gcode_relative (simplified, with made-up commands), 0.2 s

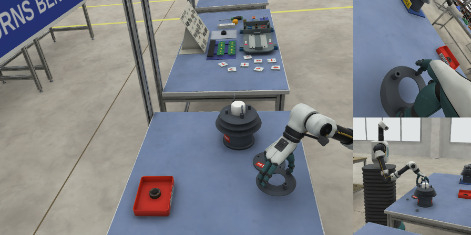R 488 -277 95, 0 0 -100, 95 30 0, 96, tips 17 -4 124, 24 125 114, 4 117 125, -10 40 66, -21 39 59. Base. Camera 885 477 923, -8 -83 -56, -98 17 -12

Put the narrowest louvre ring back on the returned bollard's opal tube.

G91 G1 X1.2 Y-26.5 Z32.4 A0.1 B0.0 C-1.1 S96.0
